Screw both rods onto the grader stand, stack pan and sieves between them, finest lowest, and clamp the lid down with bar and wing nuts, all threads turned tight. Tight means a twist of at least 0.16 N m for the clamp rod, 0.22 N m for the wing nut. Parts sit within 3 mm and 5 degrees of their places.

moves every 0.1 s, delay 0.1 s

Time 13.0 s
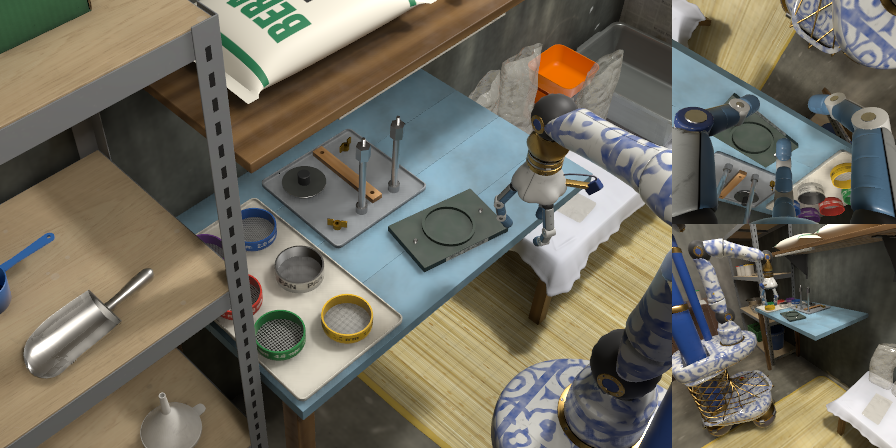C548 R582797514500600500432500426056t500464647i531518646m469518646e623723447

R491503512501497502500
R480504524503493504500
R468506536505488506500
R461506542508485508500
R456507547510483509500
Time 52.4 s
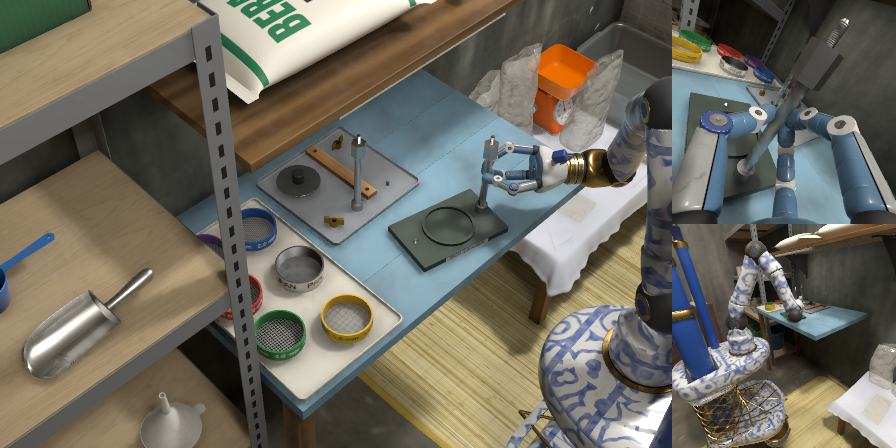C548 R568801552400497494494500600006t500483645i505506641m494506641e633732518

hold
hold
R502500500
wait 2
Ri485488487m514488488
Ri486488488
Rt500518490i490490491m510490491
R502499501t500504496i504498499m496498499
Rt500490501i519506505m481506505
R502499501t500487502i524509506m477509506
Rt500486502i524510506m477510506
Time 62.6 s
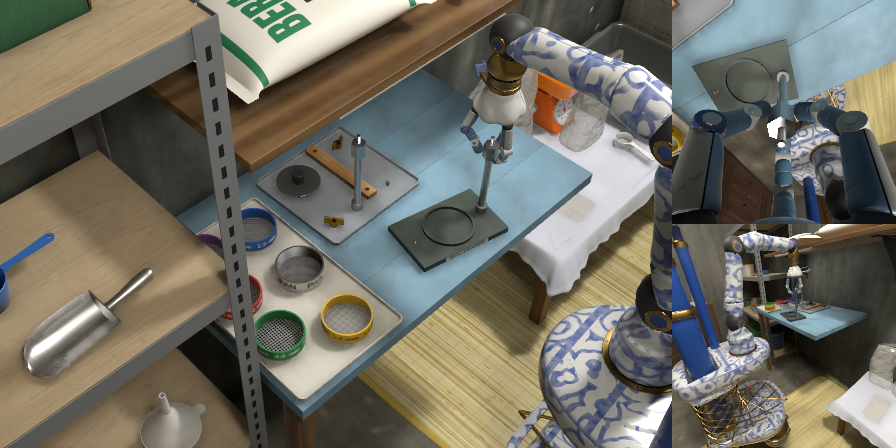C548 R568786550500600500600500496034t500474647i520512646m478512646e628724492

R502501500501442500500t500499500i503502500m499502500
R502501500500442500500i502501500
R501501501500442499500
R501501501500442499500
R502500500500442500500
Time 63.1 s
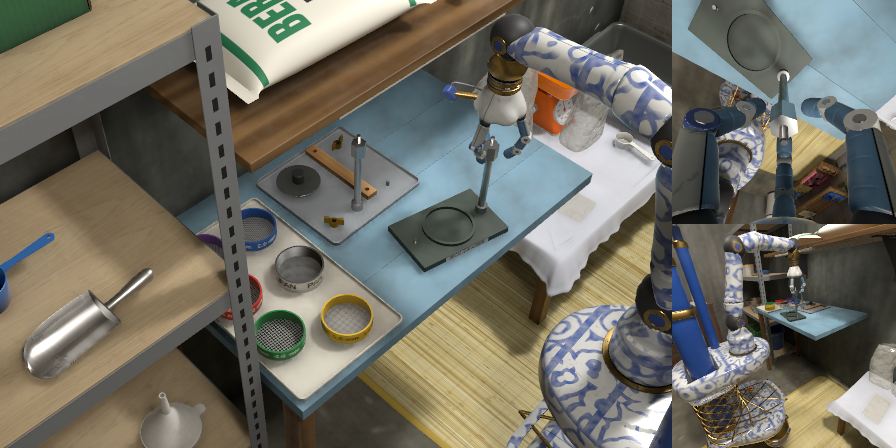C548 R568786550500600500553500585042t500471647i525514646m475515646e628724492

R502500500500442500500
R502501500500442500500
R501501501500443499500
R501501501501442499500
R502501500501442500500
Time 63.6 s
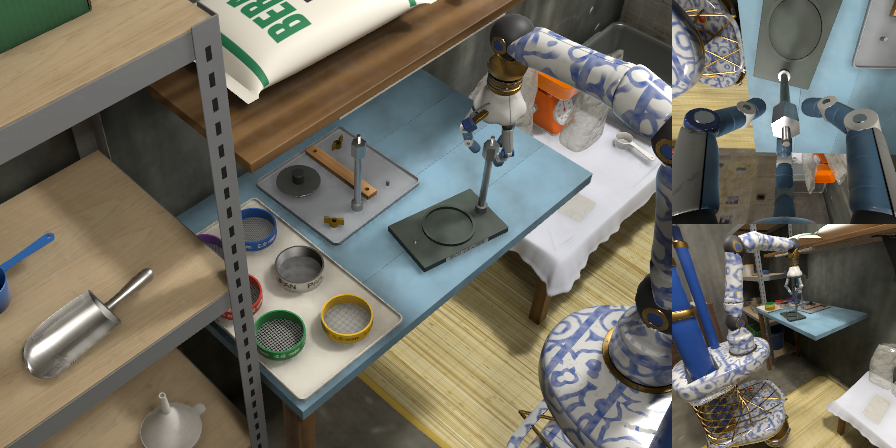C548 R568786550500600500453500588042t500471647i525514646m475515646e629724493

R502501500500442500500
R502500500500442499500
R501501501500442499500
R502501500500443500500
R502501500500442500500
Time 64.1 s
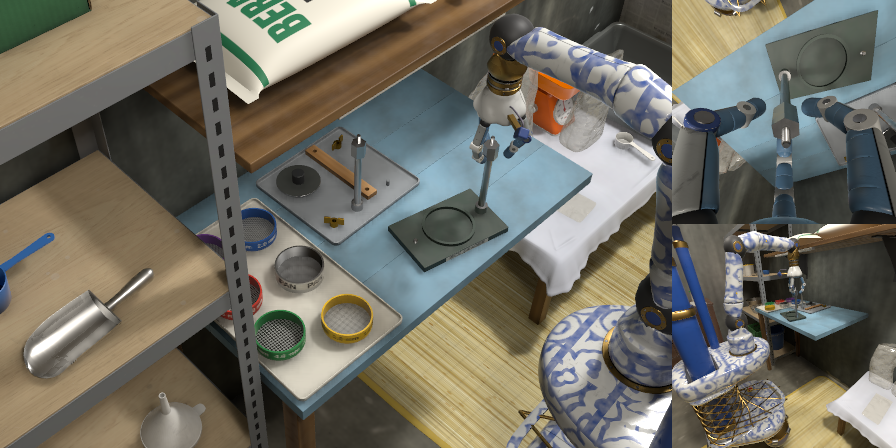C548 R568786550500600500400500503042t500471647i525514646m475515646e629724493

R502500500501442499500
R501500501501442499500
R501501500500442500500
R502501500500442500500
R502501500501442500500
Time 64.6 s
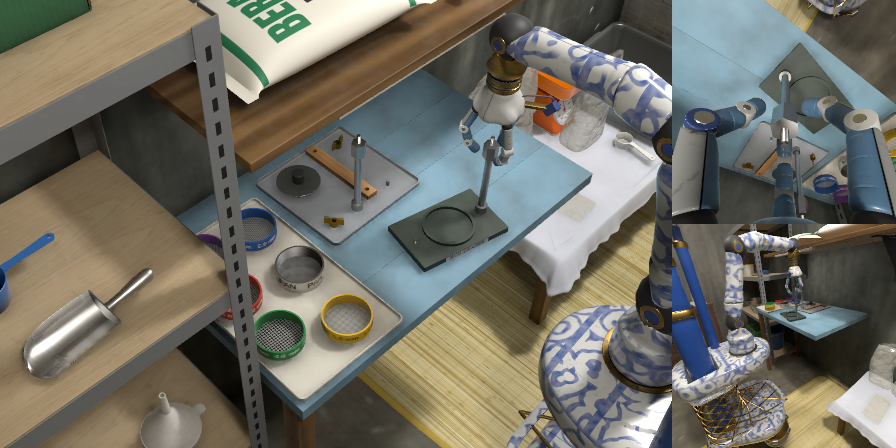C548 R568786550500600500447500415042t500471647i525514646m475515646e630724493

R502501501501442499500
R502501500500442499500
R502500500500443500500
R502500500500457500500
R502501500500479500500
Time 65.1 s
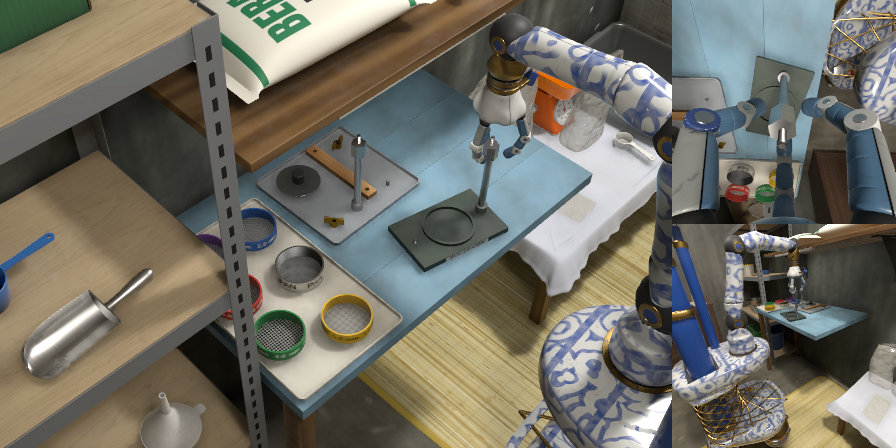C548 R568786550500600500538500407042t500471647i525514646m475515646e630724494

hold
hold
Rm499500500
Rt500506500i495497500m504497500
R501501500500501500500t500512500i490494500m509494500
R501501500500503500500t500512500i490494500m509494500
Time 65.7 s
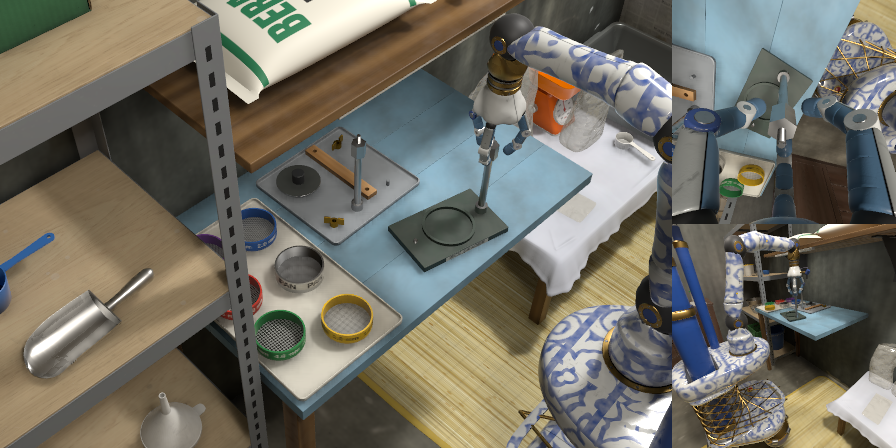C548 R568786550500600500554500416037t500474647i523513647m477514646e630724494

R502500500500506500500t500511500i490494500m510494500
R502500500500514500500t500502499i499499499m501500499
R502501500500525500500t500507495i492496495m508496495
R502502500500540501500t500513492i486492490m514491490
R502501500500553501500t500515492i483491489m516489490
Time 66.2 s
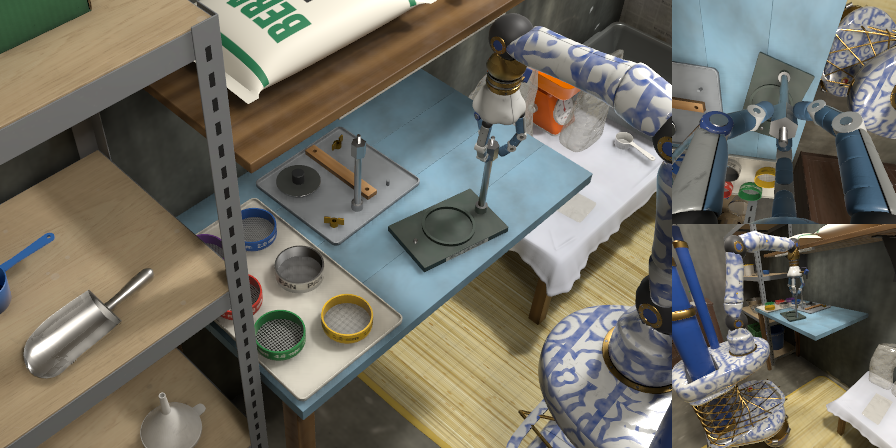C548 R568786550500600500535500406024t500480647i517509647m482511646e630724494

R502500500500558501500i485491491m516490491
R502499500499560501500m516491491
R502499500499560501500
R502500501499560500500
R502500501500560500500
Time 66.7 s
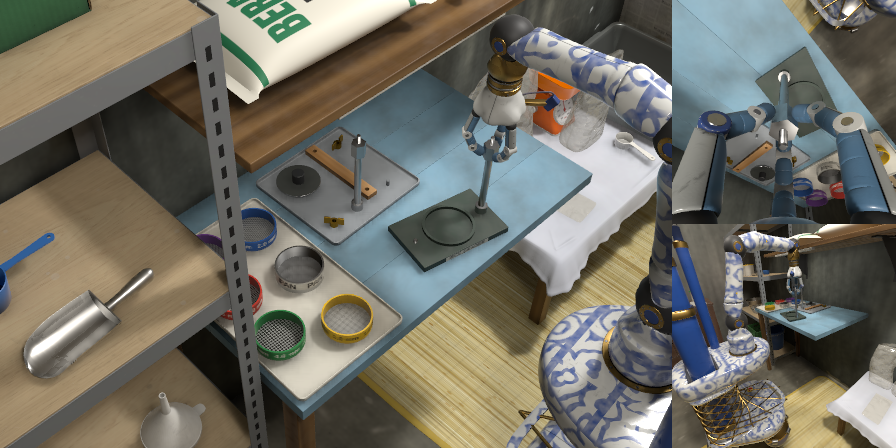C548 R568786550500600500430500428021t500481646i515509645m483510645e629724493

R502499501500560501500
R502499501500560501500
R502500501499560501500
R503500501499560501500
R503499501500560501500
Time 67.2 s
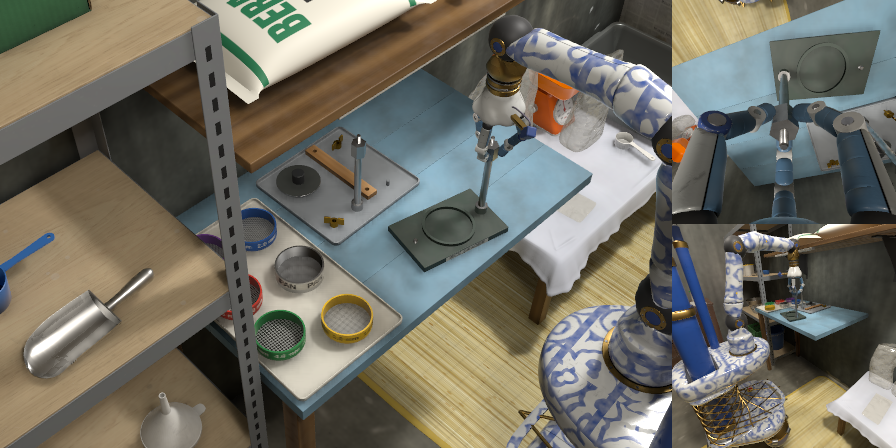C548 R568786550500600500402500518021t500482646i515509645m483510645e629724493

R503499501500560500500
R503500501500560500500
R503500501500560501500
R503499501500560501500
R503499501499559501500
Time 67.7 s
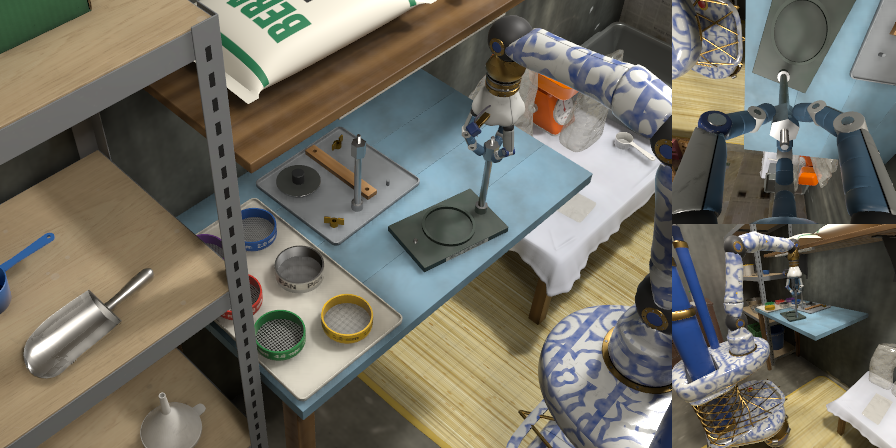C548 R568786550500600500480500598021t500482646i516509646m484510645e629724492

R504500501500560501500
R504500501500560500500t500512494i485490491m514489491
R504499500500560500500
R503500500500560501500
R503500500500560501500
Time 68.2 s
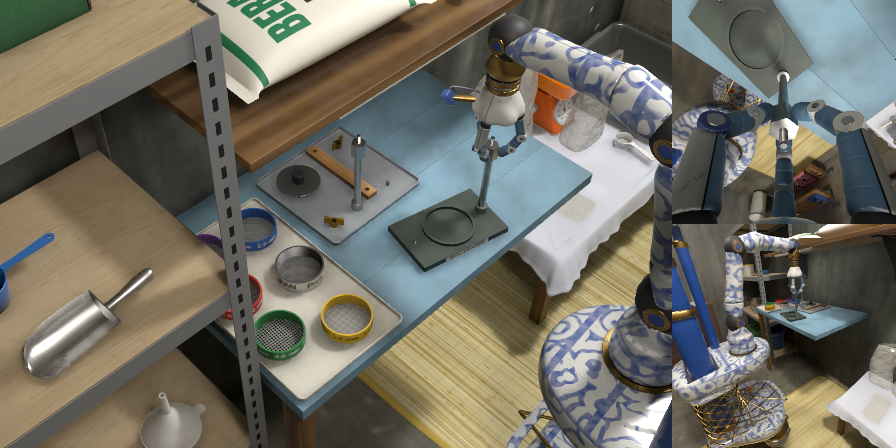C548 R568786550500600500578500563021t500481646i516508645m484509645e628724492

R503499500499559501500
R503500500499560500500
R503500500500560500500
R502499500500555500500
R502499500500535501500
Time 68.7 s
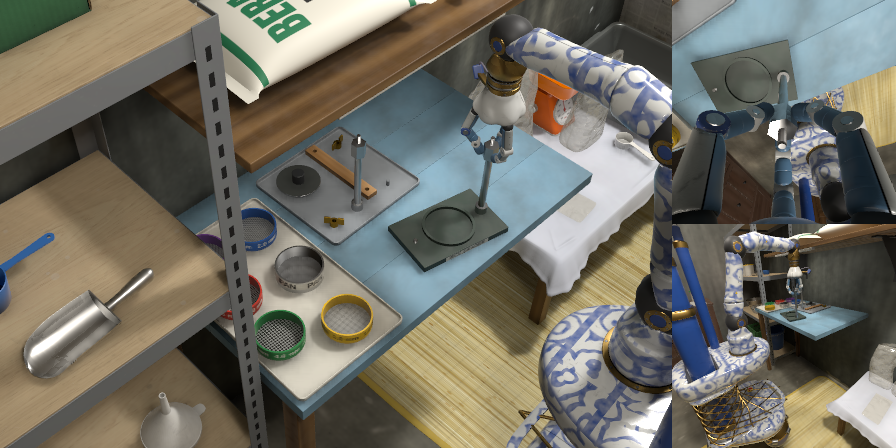C548 R568786550500600500592500461021t500480646i515508645m483508645e628724492

R502500500500514500500
hold
R502499500500500500500
Rt500511495i489494494m511494494
R502499500500499500500t500504498i496498498m504498498
R502500500500497500500t500499500i501500500m499500500
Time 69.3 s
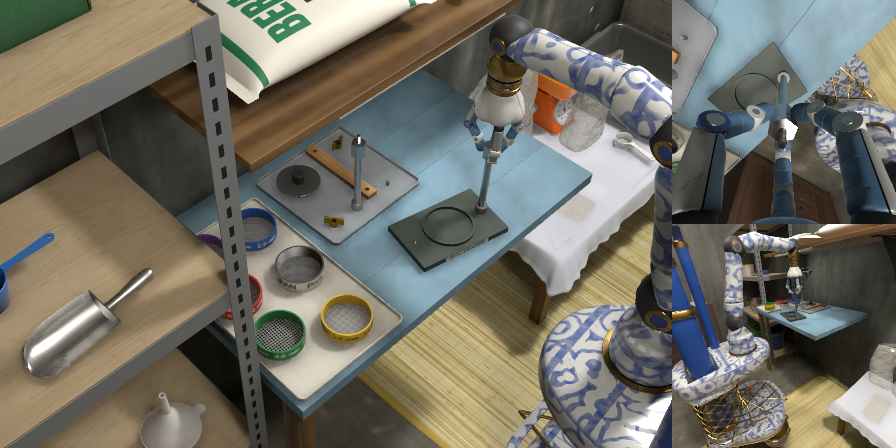C548 R568786550500600500582500443022t500480646i515508645m482509645e628724492

R502500500500493500500t500499500i501500500m499500500
R502500500500486500500t500498500i502501500m499501500
R502500500500474500500t500498500i502501500m499501500
R502500500500462500500t500494500i506504500m495503500
R502501500500453500500i507504501m495504501
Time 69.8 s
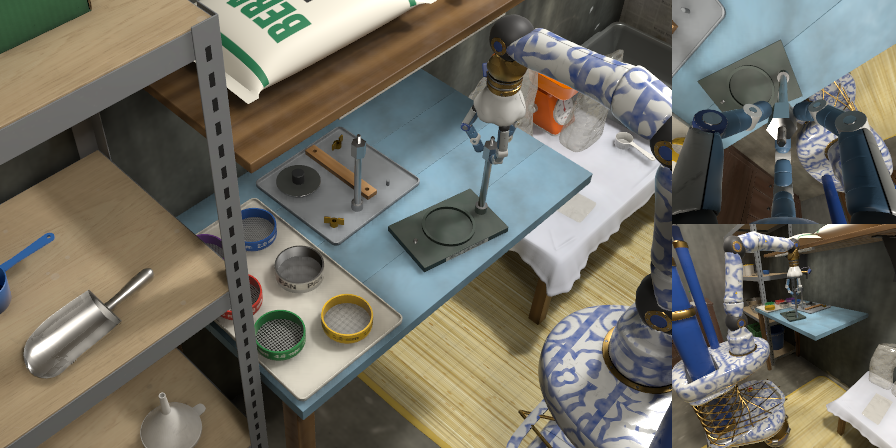C548 R568786550500600500597500476029t500476646i519510645m480510645e628724492

R501501501500446500500t500496500i506504501
R501501500500443499500t500498500m497503501
R502501501500443499500
R502501500500442500500i501501500
R502501500500442500500
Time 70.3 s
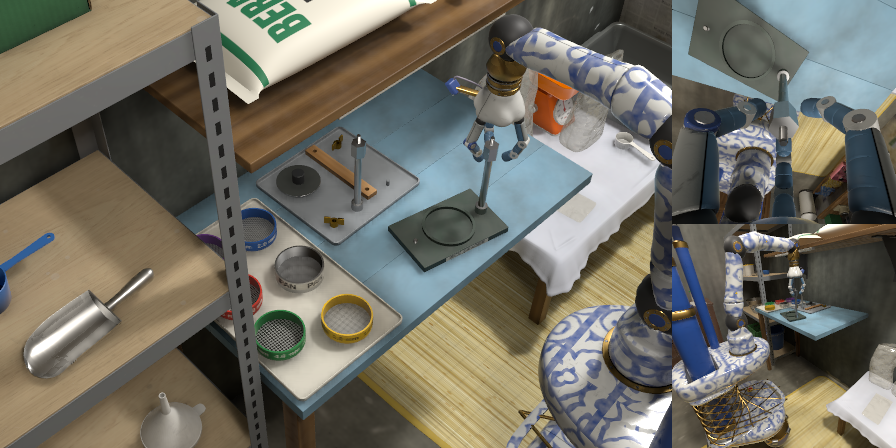C548 R568786550500600500571500570041t500471646i524514646m475514646e628724492

R502500500501442500500
R501500501501442500500
R502501501500442500500
R502501500500443499500
R502501500500443499500
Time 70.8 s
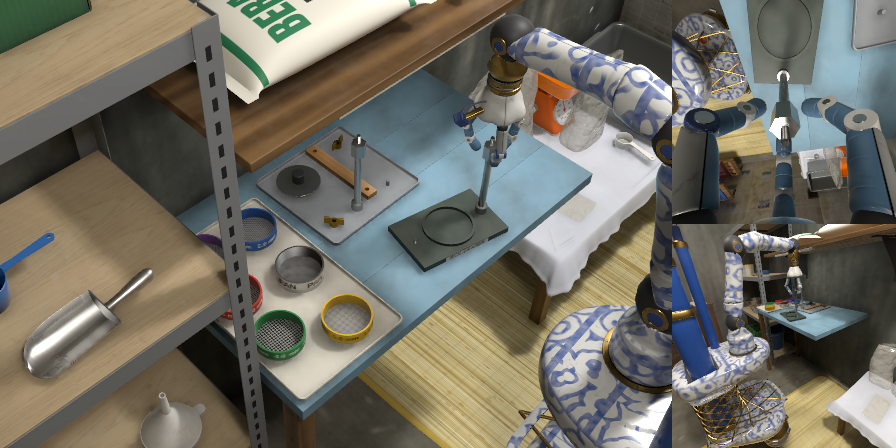C548 R568786550500600500474500597041t500471646i525514646m475514646e629724492

R501500500500442499500
R501501501500442500500
R502501501500442500500
R502501500501442500500
R501500500501442499500
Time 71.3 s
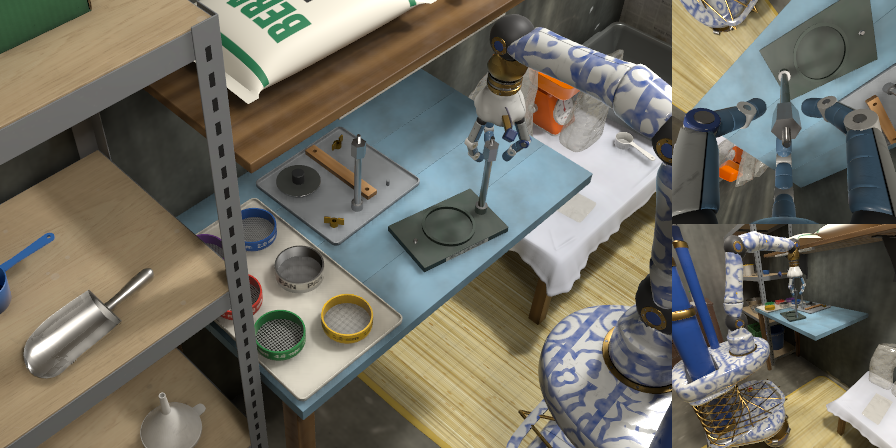C548 R568786550500600500407500535041t500471646i525514646m475514646e629724493

R502500500500443499500
R502501501500443499500
R502501500500442500500
R502501500500442500500
R502501500501442500500
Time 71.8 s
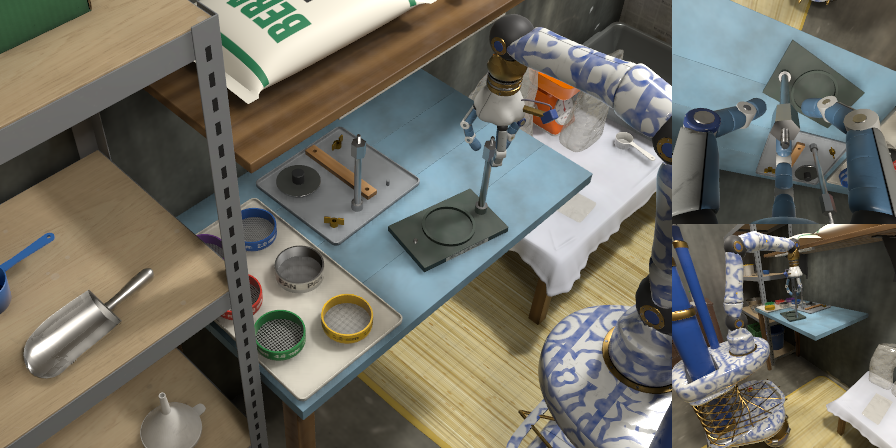C548 R568786550500600500423500437041t500471646i525514646m475514646e629724493

R501501500501443500500
R501500500501442499500
R501501500500442499500
R502501500500442500500
R502501500500447500500
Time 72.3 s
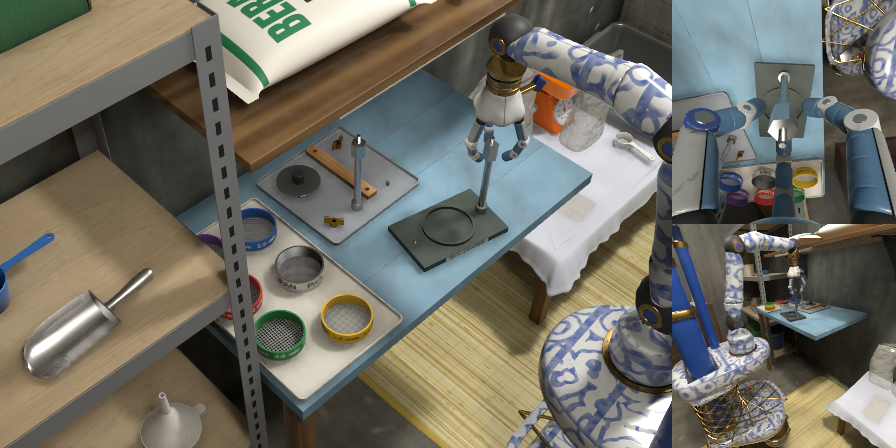C548 R568786550500600500527500404041t500471646i525514646m475514646e630724494

R502500500501466500500
R502501501500486500500
hold
hold
R502500500500501500500t500502500i498499500m502499500
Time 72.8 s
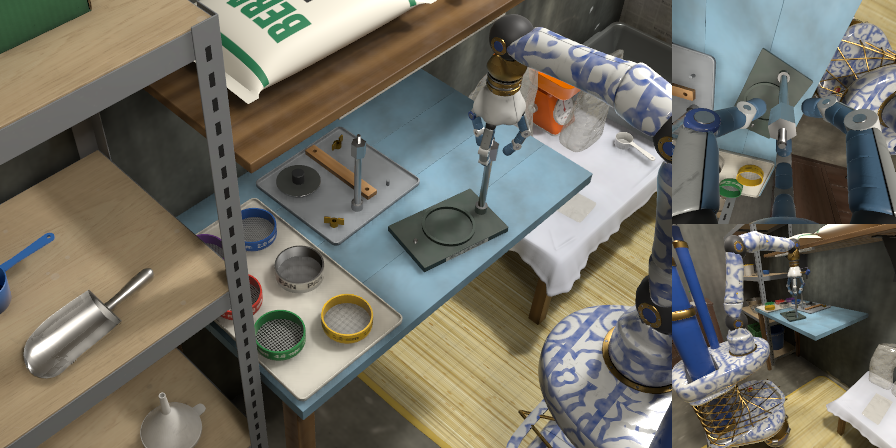C548 R568786550500600500555500416041t500471646i525514646m475514646e630724494

R502500500500502500500t500508500i493496500m507496500
R502501500500503500500t500511500i490494500m510494500
R502501500500506500500t500511500i490494500m510494500
R501501500500514500500t500501499i498499499m502499499
R502501500500525500500t500504497i495497496m507496495
